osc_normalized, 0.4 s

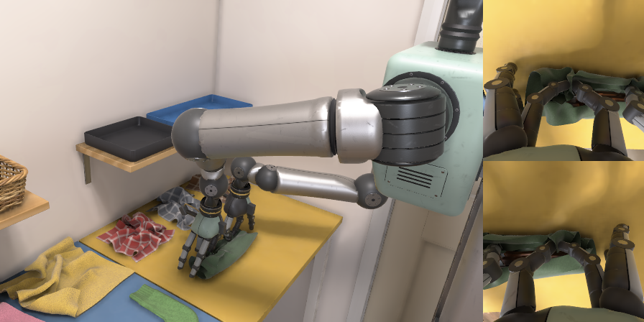R 532 -63 823, 9 0 -100, -1 -100 0, 0, tips 0 -20 145, 23 84 143, 0 -2 144, -23 78 145. L 535 74 823, 7 0 -100, 0 -100 1, 0, tips 0 21 144, 23 -78 145, 0 4 143, -23 -84 143. Base. Camera -24 854 1549, 47 -79 -41, -84 -54 8

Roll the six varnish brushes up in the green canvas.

[0.069, -0.007, 0.058, 0.000, 0.000, 0.000, 1.00, 0.000, 0.000, 0.000, 0.000, 0.000, 0.000, 0.000, 0.000, 0.000, 0.000, 0.000, 0.000, 0.061, -0.004, 0.058, 0.000, 0.000, 0.000, 1.00, 0.000, 0.000, 0.000, 0.000, 0.000, 0.000, 0.000, 0.000, 0.000, 0.000, 0.000, 0.000, 0.000, 0.000, 0.000]
